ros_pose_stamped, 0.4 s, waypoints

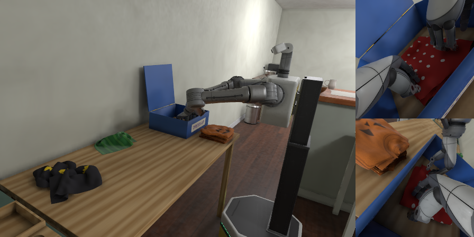R 646 -104 824, 0 -23 -97, 0 97 -23, 44, tips 14 20 134, 25 81 136, 6 81 135, -11 82 132. L 663 77 811, -9 3 -100, -95 31 9, 7, tips 17 -39 135, 25 -62 135, 7 -62 135, -12 -62 132. Base. Camera -93 1580 1426, 45 -84 -31, -87 -49 7
right_pose: {position: {x: 0.6462, y: -0.1044, z: 0.8243}, orientation: {x: -0.001, y: -0.993, z: 0.116, w: 0.002}}
right_gripper: {position: 0.0443}
right_thumb: {thumb_x: 0.0136, thumb_y: 0.0205, thumb_z: 0.1341}
right_index: {index_x: 0.0249, index_y: 0.0809, index_z: 0.1358}
right_middle: {middle_x: 0.0062, middle_y: 0.0810, middle_z: 0.1353}
right_ring: {ring_x: -0.0114, ring_y: 0.0816, ring_z: 0.1315}
left_pose: {position: {x: 0.6629, y: 0.0767, z: 0.8108}, orientation: {x: 0.587, y: -0.809, z: -0.036, w: 0.027}}
left_gripper: {position: 0.0070}
left_thumb: {thumb_x: 0.0165, thumb_y: -0.0387, thumb_z: 0.1346}
left_index: {index_x: 0.0249, index_y: -0.0619, index_z: 0.1354}
left_middle: {middle_x: 0.0067, middle_y: -0.0618, middle_z: 0.1354}
left_ring: {ring_x: -0.0116, ring_y: -0.0625, ring_z: 0.1316}
base: {forward: 0.0000, left: 0.0000, turn_left: 0.000}

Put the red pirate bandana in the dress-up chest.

right_pose: {position: {x: 0.6474, y: -0.1154, z: 0.8260}, orientation: {x: -0.001, y: -0.993, z: 0.121, w: -0.001}}
right_gripper: {position: 0.0446}
right_thumb: {thumb_x: 0.0135, thumb_y: 0.0203, thumb_z: 0.1346}
right_index: {index_x: 0.0250, index_y: 0.0808, index_z: 0.1358}
right_middle: {middle_x: 0.0063, middle_y: 0.0817, middle_z: 0.1348}
right_ring: {ring_x: -0.0113, ring_y: 0.0817, ring_z: 0.1315}
left_pose: {position: {x: 0.6629, y: 0.0767, z: 0.8105}, orientation: {x: 0.587, y: -0.809, z: -0.036, w: 0.027}}
left_gripper: {position: 0.0074}
left_thumb: {thumb_x: 0.0163, thumb_y: -0.0385, thumb_z: 0.1347}
left_index: {index_x: 0.0249, index_y: -0.0622, index_z: 0.1360}
left_middle: {middle_x: 0.0067, middle_y: -0.0625, middle_z: 0.1357}
left_ring: {ring_x: -0.0116, ring_y: -0.0624, ring_z: 0.1316}
base: {forward: 0.0000, left: -0.0001, turn_left: 0.000}
